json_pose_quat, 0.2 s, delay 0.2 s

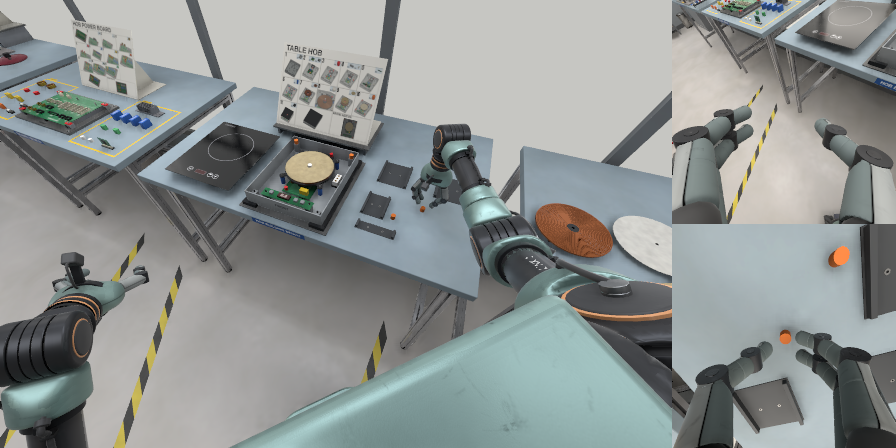R 551 -519 910, 0 0 -100, 87 50 0, 25, tips 0 -21 145, 12 21 146, -12 21 147. L 510 294 1064, 80 13 -59, -2 -97 -24, 69, tips 0 43 146, 12 -43 147, -12 -43 146. Base. Head -22 52. Camera 123 -29 1537, 57 -23 -79, -37 -93 0
{"right": {"position": [0.551, -0.519, 0.910], "rotation": [0.001, -0.502, -0.865, 0.001], "gripper": 0.025, "thumb": [0.000, -0.021, 0.145], "index": [0.012, 0.021, 0.146], "middle": [-0.012, 0.021, 0.147]}, "left": {"position": [0.510, 0.294, 1.064], "rotation": [0.103, -0.889, 0.064, -0.441], "gripper": 0.069, "thumb": [0.000, 0.043, 0.146], "index": [0.012, -0.043, 0.147], "middle": [-0.012, -0.043, 0.146]}, "base": [0.000, 0.000, 0.000], "head": [-0.384, 0.908]}

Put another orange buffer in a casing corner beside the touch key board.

{"right": {"position": [0.552, -0.521, 0.881], "index": [0.012, 0.020, 0.146], "middle": [-0.012, 0.020, 0.146]}, "left": {"gripper": 0.070, "thumb": [0.000, 0.044, 0.146], "index": [0.012, -0.044, 0.147]}}
